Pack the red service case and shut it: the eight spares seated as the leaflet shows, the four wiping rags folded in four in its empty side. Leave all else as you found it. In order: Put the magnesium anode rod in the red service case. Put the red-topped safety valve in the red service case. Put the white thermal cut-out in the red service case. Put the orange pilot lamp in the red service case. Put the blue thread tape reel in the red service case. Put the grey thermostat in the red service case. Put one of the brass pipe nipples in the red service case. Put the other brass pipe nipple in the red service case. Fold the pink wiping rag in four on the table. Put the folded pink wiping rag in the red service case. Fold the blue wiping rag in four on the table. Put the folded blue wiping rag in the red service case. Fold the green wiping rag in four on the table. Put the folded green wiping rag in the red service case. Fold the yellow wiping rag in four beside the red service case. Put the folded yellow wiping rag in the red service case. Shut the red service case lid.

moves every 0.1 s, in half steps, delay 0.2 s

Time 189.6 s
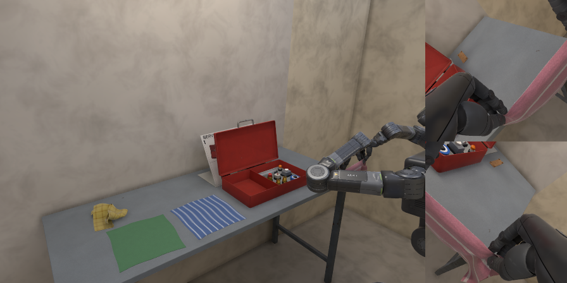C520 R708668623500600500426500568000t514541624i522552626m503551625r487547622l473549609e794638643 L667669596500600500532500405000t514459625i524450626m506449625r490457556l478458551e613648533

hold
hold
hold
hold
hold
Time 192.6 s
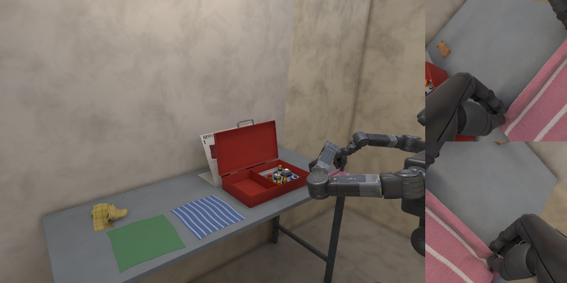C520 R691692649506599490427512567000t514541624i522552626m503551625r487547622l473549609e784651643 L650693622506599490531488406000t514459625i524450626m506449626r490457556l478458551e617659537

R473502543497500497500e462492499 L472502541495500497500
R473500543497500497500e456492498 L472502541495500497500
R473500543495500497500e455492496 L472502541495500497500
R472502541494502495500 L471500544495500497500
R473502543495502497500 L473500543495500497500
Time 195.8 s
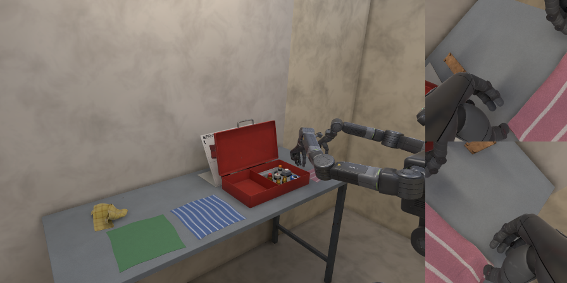C520 R673682676514597479428524565027t515526624i521567625m504568625r487568621l472570609e756642639 L633682650514597480531476408027t515474624i524433625m506432625r490460566l478461560e631646560

R511468486 L510466485
R505486494
hold
hold
hold
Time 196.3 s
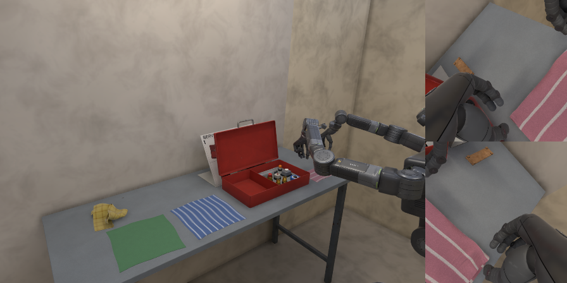C520 R676670673514597479428524565027t515526624i521567625m504568625r487568621l472570609e759635640 L635670646513597480531476408027t515474624i524433625m506432625r490460566l478461560e629641558

hold
hold
R503496497 L501496498
hold
hold
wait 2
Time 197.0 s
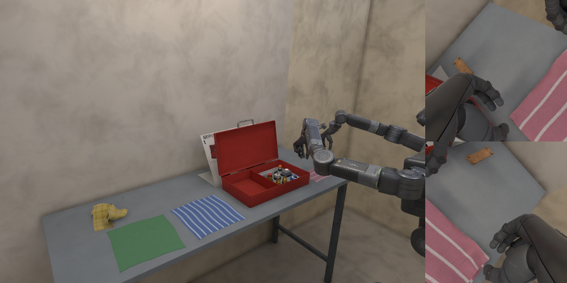C520 R676670672514597479428524565027t515526624i521567625m504568625r487568621l472570609e759635640 L635670646513597479531476408027t515474624i524433625m506432625r490460566l478461560e629641558

R503498495 L503498495 B501500500
R504498491 L506498492 B503500500
R507498488 L507498488 B505500500
R509498487 L509498487 B507500501
R512498484 L510498485 B509499501
R513498480 L513498480 B510499501
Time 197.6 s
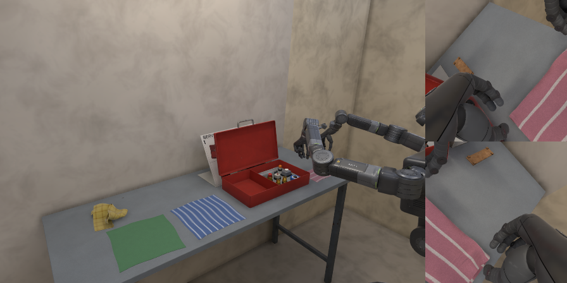C520 R676670672514597479428524565027t515526624i521567625m504568625r487568621l472570609e759635642 L635670645513597479531476408027t515474624i524433625m506432625r490460566l478461560e627641558

R516498477 L514498477 B512499500
R517498474 L517496474 B513500500
R517498472 L517498472 B515500501
R518500470 L518498470 B516500501
R518498468 L520498469500502500500 B516499501
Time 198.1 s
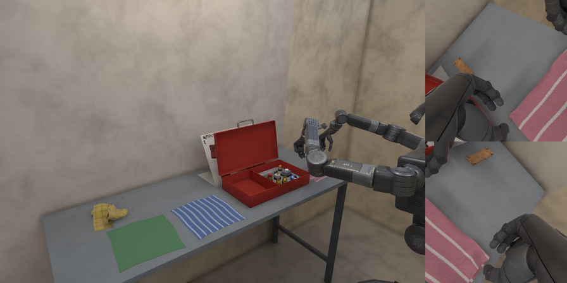C520 R676670672514597480428524565027t515526624i521567625m504568625r487568621l472570609e761636648 L635670645513597480531476408027t515474624i524433625m506432625r490460566l478461560e622643560

R520498469500502500500 L520498469 B516499501
R524496468 L522496469e489500482 B517499501
R522496469 L520496469 B517499501
R520498469 L520498469 B516499501
R518498470 L518500470 B516500501
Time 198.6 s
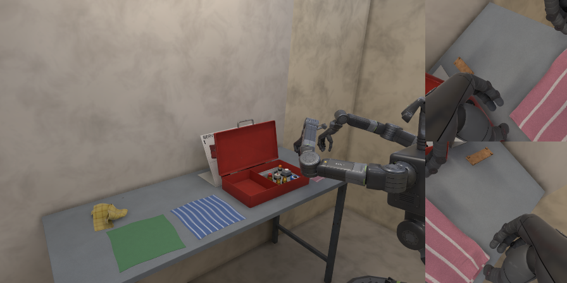C520 R676670672513597480428524566027t515526624i521567625m504568625r487568621l472570609e763638656 L635670645513597480531477408027t515474624i524433625m506432625r490460566l478461560e614645562

R519498472 L517498472 B515500501
R515496473 L516496475 B514500501
R516498475 L516498475 B512499501
R515498479 L515496479 B511499500
R513498482 L513498482 B509499500
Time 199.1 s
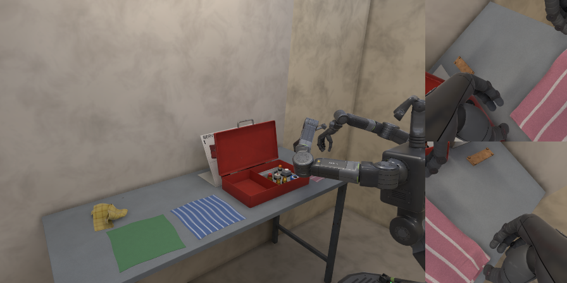C520 R675670672514597480428524565027t515526624i521567625m504568625r487568621l472570609e763638664 L635670645513597480531476408027t515474624i524433625m506432625r490460566l478461560e607646564

R510498485 L511498486 B507500500
R507498488e506494500 L507498488 B505500500
L504498491 B504500500
R503496495 L503498495
hold
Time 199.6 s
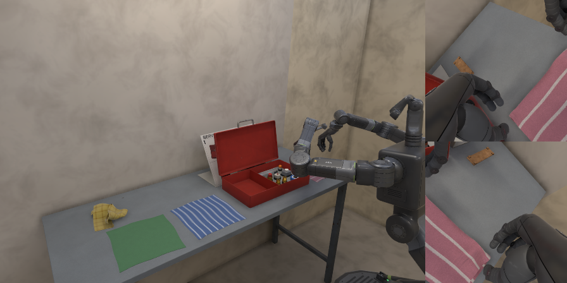C520 R676670672514597480428524565027t515526624i521567625m504568625r487568621l472570609e763638668 L635670645513597480531476408027t515474624i524433625m506432625r490460566l478461560e604646566

hold
hold
hold
hold
Lt500501500i500498501
Lt500509501i500489502m500494501r500500503l501500501
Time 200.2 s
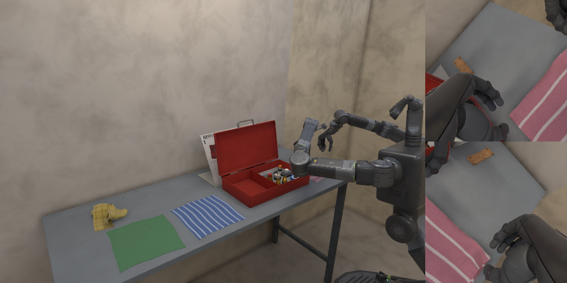C520 R676670672514597480428524565027t515526624i521567625m504568625r487568621l472570609e763638668 L635670645513597480531476408027t515474624i524433625m506432625r490460566l478461560e604647566

Lt500522502i499477502m500481502r500499525l502503513
Lt500531500i498468499m499469501r497474551l499491537
Lt500528497i497476497m498474500r497441550l495458546
Lt500518497i498485497m498480498r497441529l491439529
Lr501459505l494449506
Lr501483498l499474494
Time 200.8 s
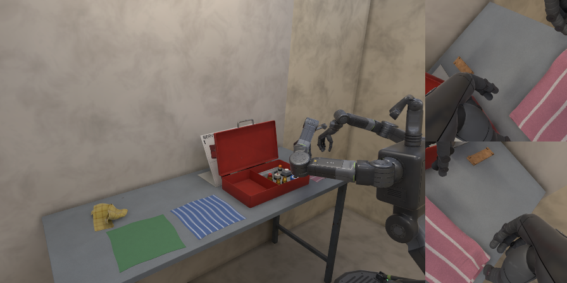C520 R676670672514597480428524565027t515526624i521567625m504568625r487568621l472570609e763638668 L635670645513597480531476408087t515504625i522399626m505404627r487436617l477452599e604647566

Ll501491496
R503502495501496502500 L502498499502504501500t500495501i500509501m500505499r500505499l501517504
R503510489504488505500 L504500501504512501500t500489501i500515501m500511499r500511500l500523505
R505520482506480507500 L506502505507522502500t500485501i500515501m500512500r500511500l500515504
R505528476509472510500 L509502508511528503500t500487500i500512500m500513500r500512500l500507501
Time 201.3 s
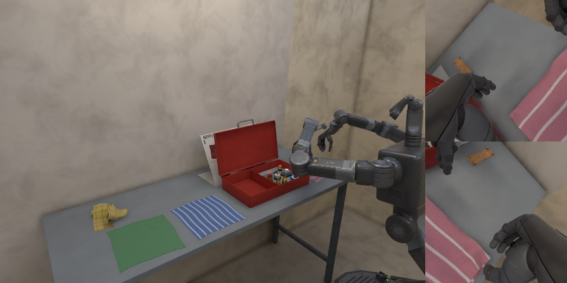C520 R676670672514597480428524565027t515526624i521567625m504568625r487568621l472570609e763638668 L635670645513597480531476408096t515512623i521395624m504394626r488394622l473400604e604647566

R506534471510468512500 L509502510513532502500t500488500i500512500m500513500r500511500l500503500
R508536471510466512500 L509502510513534502500t500487500i500511500m500512500r500511500
R508534471510466512500 L509502510514536504500t500488500i500510500m500512500r500512500
R507534473510466512500 L509502510514534504500t500491500i500505500m500506500r500510500
R507536473510466514500 L509504510513534502500t500497500i500503500m500505500r500505500
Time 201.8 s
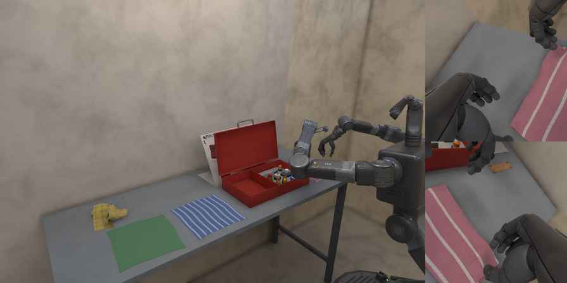C520 R677677666509599490413513547027t515526624i521567625m504568625r487568621l472570609e770644668 L637671648507599486508485401057t515490624i521420625m504416625r488415622l472423609e603649565

R509536472510466512500 L507504508513534502500t500497500m500503500r500503500
R508538479507474510500 L507504508513536502500i500503500m500501500
R508540485504486505500 L507502508513536502500t500499500i500501500m500501500
R512542490 L509506510509536502500t500497500i500502500m500501500
R517538493 L512508511504536501500t500499500i500499500
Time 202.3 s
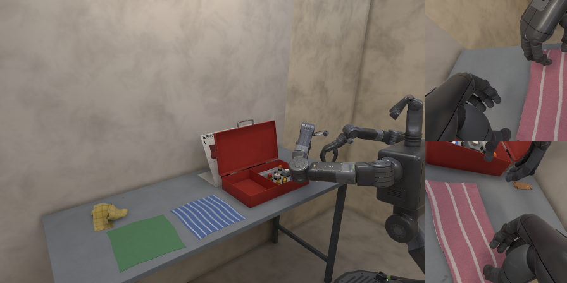C520 R678687661501600499402501522027t515526624i521567625m504568625r487568621l472570609e778652667 L638672651501600496478496403041t515481624i521426625m504425625r488425622l472423609e603653563

R527526494500500500500e529506494 L514510511502536499500t500501500
R540512493e540496493 L514510511500536500500t500501500
R547500490 L513510509500538500500
R550498487 L511510509500538500500
R549498488 L513512509500538500500
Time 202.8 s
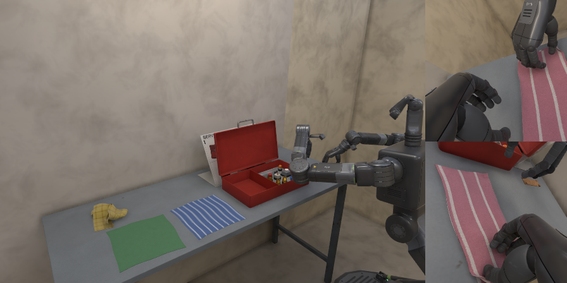C520 R682695659500600500402500520027t515526624i521567625m504568625r487568621l472570609e785655665 L640675654500600500452500412040t515480624i521426625m504425625r488425622l472423609e605655566

R549498490 L513512509500536500500
R543498490 L512512507500532500500
R533498492 L509508504500526500500
R521498494 L504504501502516499500
L502502499
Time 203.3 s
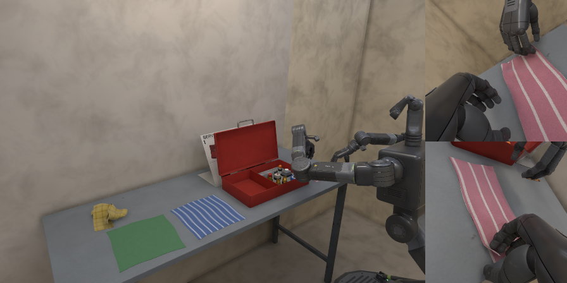C520 R695695657500600500402500520027t515526624i521567625m504568625r487568621l472570609e797653662 L644678657500600500425500434040t515481624i521426625m504425625r488425622l472423609e609656572

L499500498
hold
hold
hold
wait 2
R498498499 L497498497
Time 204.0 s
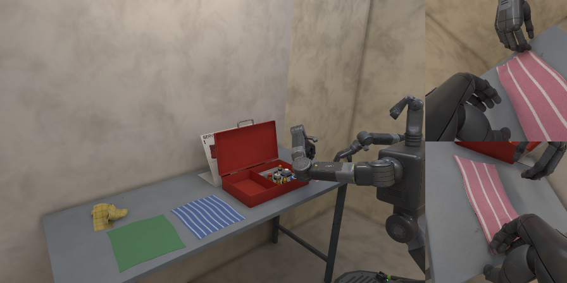C520 R698695656500600500402500520027t515526624i521567625m504568625r487568621l472570609e799653661 L645679657501600500420501440040t515481624i521426625m504425625r488425622l472423609e610657574

hold
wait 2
R497488497500492500500t500497500i500503500m500503500r500503500l500503500 L506500498500502500500i500501500r500501500l500501500
R494478495500482500500t500494500i500506500m500506500r500506500l500506500 L511506501t500495499i500503499m500501500
R492468494500474500500 L518512503501504502500t500499500i500501500
R487466491500468500500m500503500 L520514503e505500509
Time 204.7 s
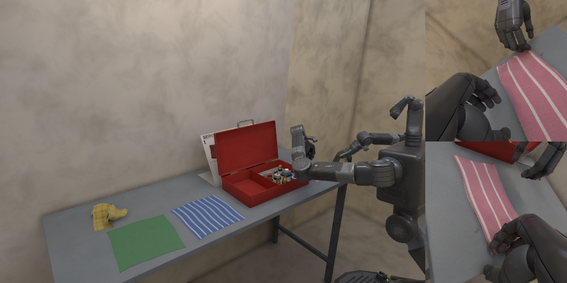C520 R698695656500600500402500519027t515526624i521567625m504568625r487568621l472570609e799653661 L644679657500600500420501439040t515481624i521426625m504425625r488425622l472423609e610657573

R477472486500466500500 L522514504500504500500
R467482478501466502500 L522514504500504500500
R459492474500466500500 L522516504500504500500
R455498474500466500500 L521516502
R454498472500466500500 L521516500500502500500
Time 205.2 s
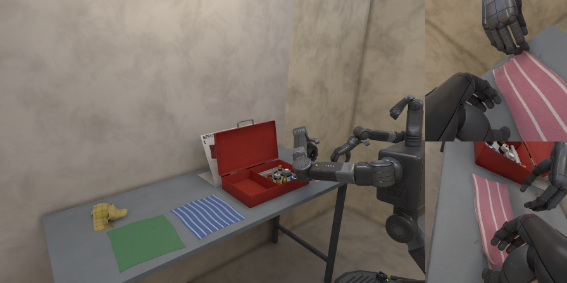C520 R693688654500600500400500492038t515520624i521573625m504573625r487574621l472576609e794651664 L649683659500600500418500442038t515480624i521427625m504426625r488426622l472424609e612658575

R454498472500466500500e441502511 L521516500
R454498472502464499500e438500510 L521516502
R454498472502466499500e436502508 L519516501
R454500472501466502500e435508504 L516520499
R454502472498468501500 L512522499
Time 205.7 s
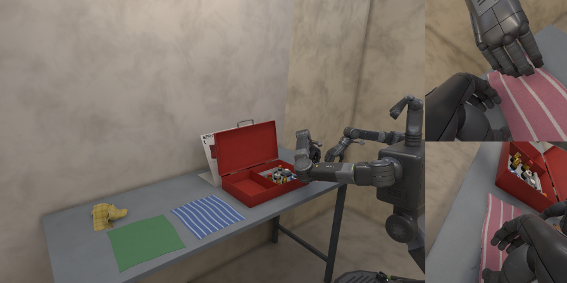C520 R682688648500600500407500463038t515520624i521573625m504573625r487574621l472576609e779652667 L654688660500600500418500443038t515480624i521427625m504426625r488426622l472424609e614660577

R459514472500476500500 L510522499
R464526475500488500500 L508522498
R478532483 L503518497
R491528492 L501512498
R499516498 L501506498
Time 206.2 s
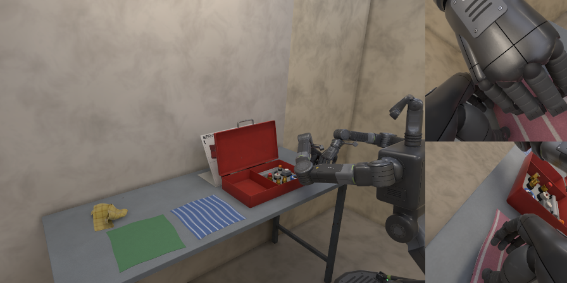C520 R672690642500600500418500443038t515520624i521573625m504573625r487574621l472576609e765655667 L657693660500600500418500443038t515480624i521427625m504426625r488426622l472424609e615664577

hold
hold
hold
R501500498 L499500498
R501502498 L499502498
R501504498 L499504498
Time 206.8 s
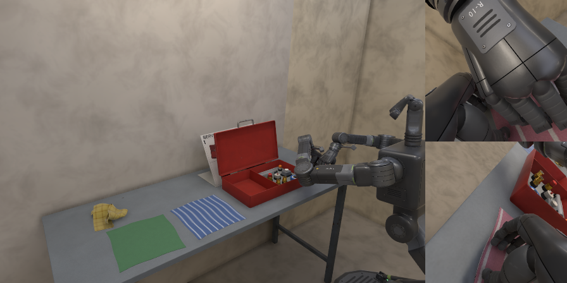C520 R670695641500600500418500443038t515520624i521573625m504573625r487574621l472576609e764657667 L658696660500600500418500443038t515480624i521427625m504426625r488426622l472424609e615665576

R499504498 L499504498
R499506498 L499504498
L499506498
hold
hold
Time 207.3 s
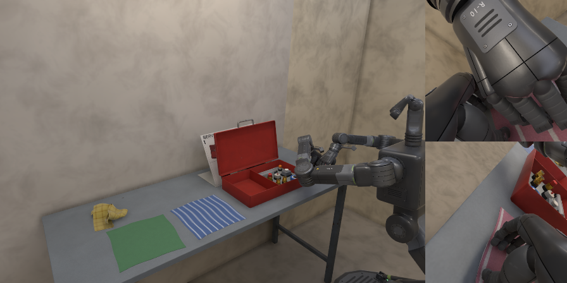C520 R670696641500600500418500443038t515520624i521573625m504573625r487574621l472576609e764658666 L658696660500600500418500443038t515480624i521427625m504426625r488426622l472424609e615665576

Rt501501500
Ri500501500
Lt501500500i500499500
L499504498
Lm499500501
Rt500503500i500499500m500498500r500497500l500498500 Lt500498500i500502500m500502500r500503500l500503500
Rt500505500i500496500m500496500r500495500l500496500 Lt500495500i500504500m500505500r500505500l500505500
R502502499m500496500l500496500 Li500504500r500505500l500505500
Rt500504500i500496500m500496500r500495500l500495500 Lt500496500i500504500m500504500r500505500l500505500
Rt500504500i500496500m500496500r500495500l500495500 Lt500496500i500504500m500504500r500505500l500505500
R499504498t500504500i500496500m500496500r500495500l500495500 Lt500496500i500504500m500504500r500505500l500505500
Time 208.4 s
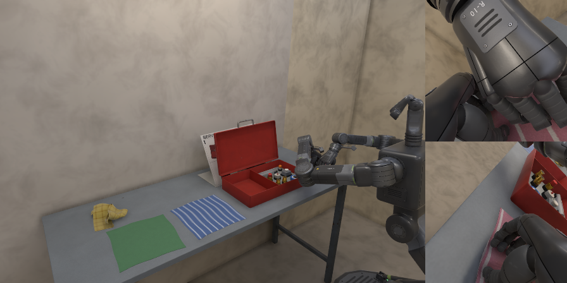C520 R670696641500600500418500443031t515523624i521570625m504570625r487569621l472572609e764658666 L658696660500600500418500443030t515476624i521430625m504431625r488431622l472429609e615665576

Rt500504500i500496500m500496500r500495500l500495500 Lt500496500i500504500m500504500r500506500l500505500
Rt500504500i500496500m500496500r500495500l500494500 Lt500495500i500504500m500504500r500506500l500505500
Rt500504500i500496500m500496500r500495500l500494500 Lt500495500i500504500m500505500r500506500l500505500
Rt500505500i500496500m500495500r500495500l500494500 Lt500494500i500504500r500506500l501505500
Rt501505500i500496500m500495500r500495500l500494500 Lt500495500i500504500m500504500r500506500l501506500
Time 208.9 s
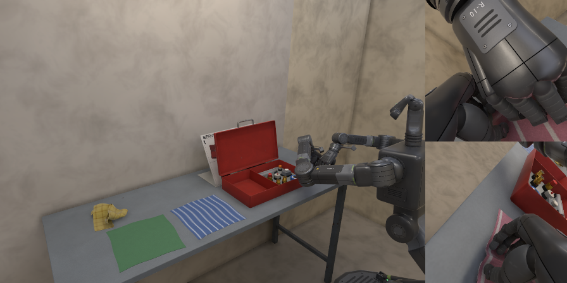C520 R670696641500600500418500443021t515528624i521564625m504563625r487561622l472563610e764658666 L658696660500600500418500443021t515472625i521436625m504436625r488440622l472437609e615665576

R501504498t501505500i500496500m500495500r500495500l501494500 Lt500495500i500504500m500504500r500506500l500505500
Rt500505500i500495500m500495500r500495500l501494500 Lt500495499i500504500m500504500r500506500l500505500
R501502498t500505500i500495500m500495500r500495500l500494500 Lt500494499i500504500m500504500r500506500l500505500
Rt500505500i500495500m500495500r500495500l500494500 Lt500495500i500504500m500504500r500505499l500505500
R502504499t500506500i500495500m500495500r500494500 Li500504500m500505500l500505500
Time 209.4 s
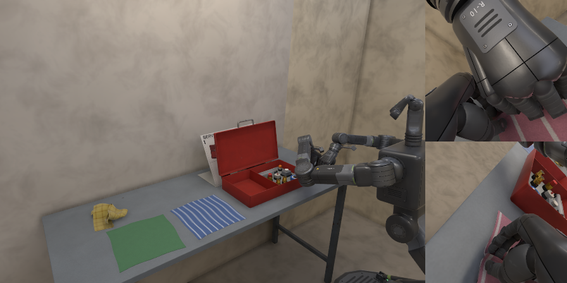C520 R670696641500600500418500443008t515534624i521558625m504556625r487554622l472554610e764658666 L658696660500600500418500443008t515465624i521442625m504443625r488449622l472445609e615665576

Rt500506500i500495500m500495500 Lt500495500i500505500m500505500
Rt500508499i500494499m500494499 Lt500494500i500505500m500505500
Rt500503499i500493499m500494499 Lt500493500i500506500m500505500
Rt501509498i500496499m500497499 Lt500497499i500507498m500506499
R501504498t502518494i499493497m501495497 Lt501491497i500506498m500503498
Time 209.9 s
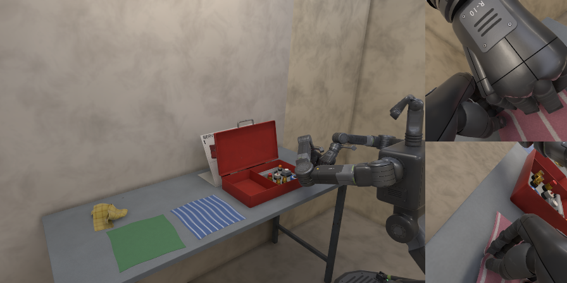C520 R670695641500600500418500443001t514536626i521553626m504551626r487547622l472549610e764658666 L658696660500600500418500443001t515462626i521446626m504448626r488453621l472451609e615665576

Rt503526490i499489495m501494496 L499506498t502481494i499509497m500505497
Rt503529489i499487495m501492496 Lt503472490i499512495m501507496
Lt503470489i498513495
L501504498
R501504498i497488495
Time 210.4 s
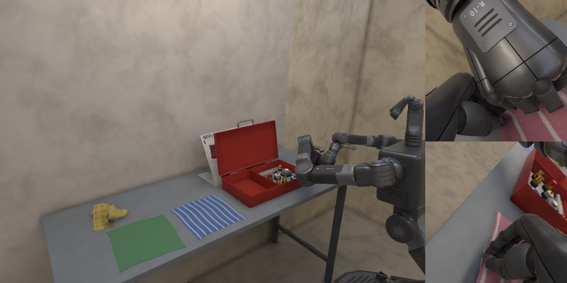C520 R670695641500600500418500443000t515537626i523551626m504552626r487547622l472549610e764658666 L657696660500600500418500443000t515462626i522448626m504449626r488453621l472451609e615665577

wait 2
R501500498 L499500498
R501496498 L499496498
R501490498 L499490498
R501484498 L499484498
R501478496 L499478498
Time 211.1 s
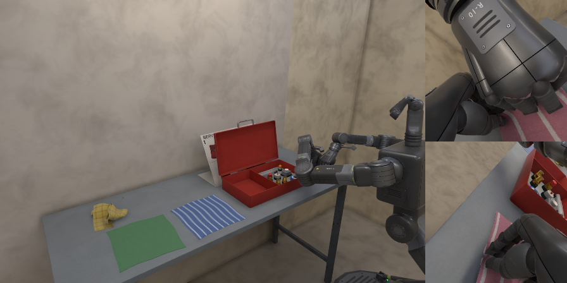C520 R670695641500600500418500443000t515537626i522551626m505552627r487548622l472549610e764658667 L658696660500600500418500443000t514461626i519447626m504448626r488453621l472451609e615665577

R501474496 L499474498
R501470496 L500468500
R501464498 L500464500
R501462498 L500460500
R501462498 L499462498
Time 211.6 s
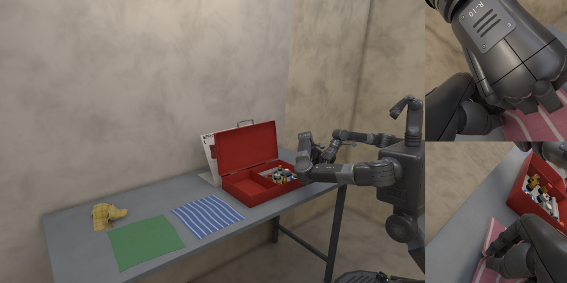C520 R670689641500600500418500443000t514537626i522551626m505552627r487548622l472549610e763655667 L658690660500600500418500443000t514461626i519447626m504449626r488453621l472451609e615662577

R501476498 L501474498
R501488498
L500498500
hold
hold
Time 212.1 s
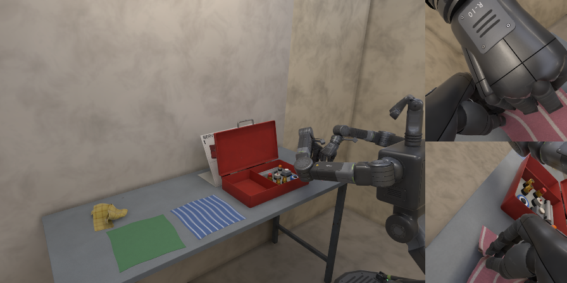C520 R670683641500600500418500443000t514537626i522551626m505552627r487548622l472549610e762652667 L658684660500600500418500443000t514461626i519447626m504448626r488453621l472451609e615659578

hold
R501484498 L501482498
R501470498 L501466498
R501450498 L499448498
R501442498500502500500 L499442498500502500500
R499436498 L500436500
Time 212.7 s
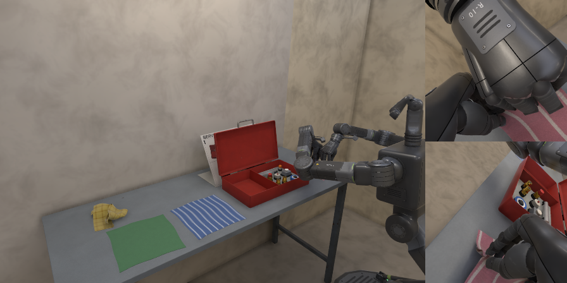C520 R670680641500600500418500443000t514537626i522551626m505552627r487547622l472549610e762651668 L658680660500600500418500443000t514461626i519447626m504449626r488453621l472451609e615658579

R499436498e490462503 L501434498
R501436498500502500500 L501434498
R501436498 L501434498500502500500e505460511
R500436500 L501434498e505456511
R499434498500502500500 L501434498
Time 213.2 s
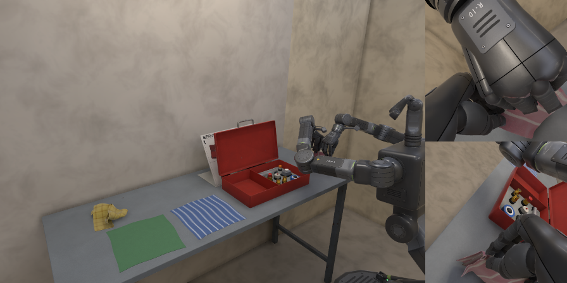C520 R670665641500600500417500444000t514537626i522551626m505552627r487547622l472549610e760643668 L658665660500600500417500444000t514461626i519447626m504449626r488453621l472451609e615650582

R501436498 L499436498
R501438498 L499436498500502500500
R500450500 L501450498
R499464498 L501464498
R499480498 L501480498
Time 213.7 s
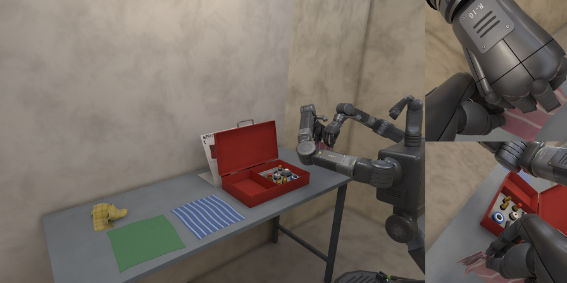C520 R670649641500600500416500445000t514537626i522551626m505552627r487547622l472549610e757635668 L658650660500600500416500445000t514461626i519447626m504449626r488453621l472451609e617640584

R501490498502502499500
hold
hold
hold
hold
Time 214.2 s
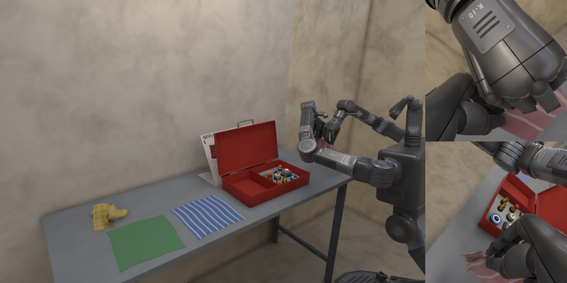C520 R670646641500600500416500446000t514537626i522551626m505552627r487547622l472549610e756632667 L658646660500600500416500446000t514461626i519447626m504448626r488453621l472451609e618637585

hold
hold
hold
hold
hold
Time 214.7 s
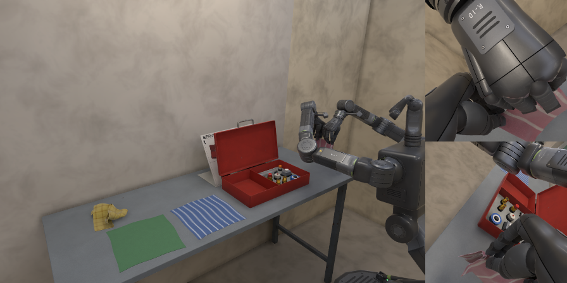C520 R670646641500600501416500446000t514537626i522551626m505552627r487547622l472549610e756632667 L658646660500600500416500446000t514461626i519447626m504448626r488453621l472451609e618637585

hold
hold
hold
hold
hold
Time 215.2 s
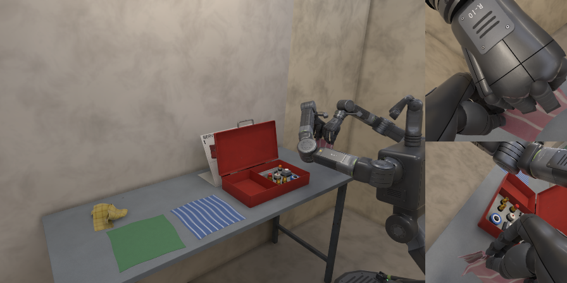C520 R670646641500600501416500446000t514537626i522551626m505552627r487547622l472549610e756632667 L658646660500600500416500446000t514461626i519447626m504448626r488453621l472451609e618637585

hold
B500504500
B501510500
B502518500
L494500495 B502526500
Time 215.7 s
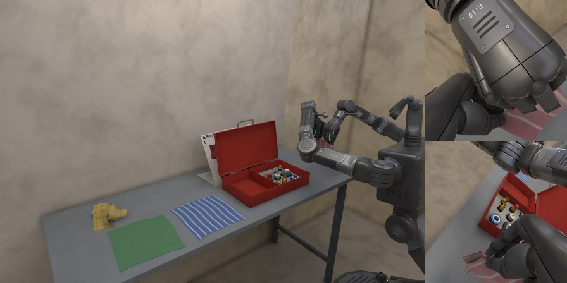C520 R670646641500600500416500446000t514537626i522551626m505552627r487547622l472549610e756632667 L658646660500600500416499445000t514461626i519447626m504448626r488453621l472451609e618637585

B503534500
R496498495 B504541500
L499496496 B504547500
B504553500
B505558500
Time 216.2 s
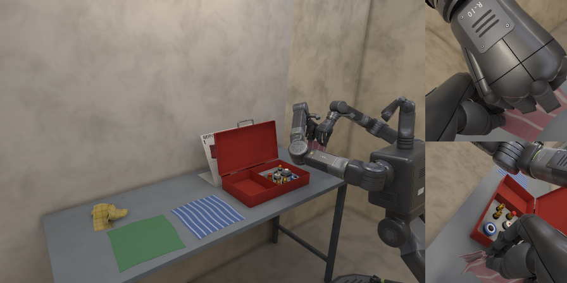C520 R657646634500600501416500446000t514537626i522551626m505552627r487547622l472549610e743632660 L645647653500600500416499446000t514461626i519447626m504448626r488453621l472451609e605637578

B505563500
B505566500
B506568500
B506571500
B506572500
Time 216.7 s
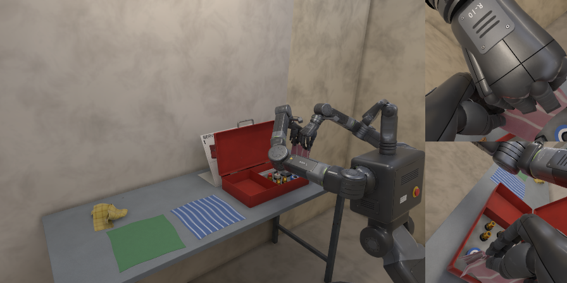C520 R629646619500600500416500446000t514537626i522551626m505552627r487547622l472549610e716632646 L618646638500600500416500446000t514461626i519447626m504448626r488453621l472451609e578637564

B506574500
B507573500
B506572500
B506570501
B505567500
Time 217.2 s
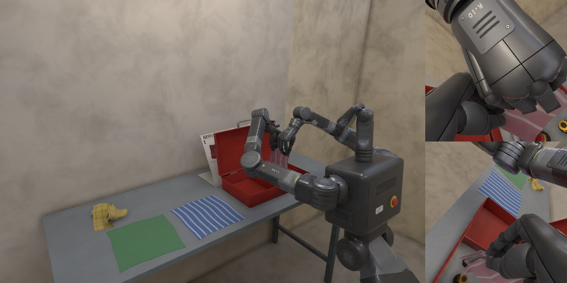C520 R596646601500600501416500446000t514537626i522551626m505552627r487547622l472549610e683632628 L584646620500600500416500446000t514461626i519447626m504448626r488453621l472451609e545637546

B505563500
B505559500
B505554500
B504549500
B504543500
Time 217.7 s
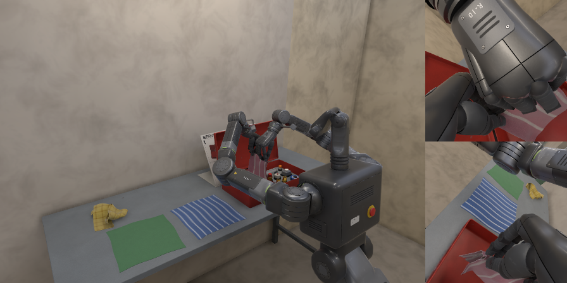C520 R563646583500600501416501446000t514537626i522551626m505552627r487547622l472549610e652632611 L551646602500600500416500445000t514461626i519447626m504448626r488453621l472451609e514637529

B503536500
B502529500
B502521500
B501514500
hold
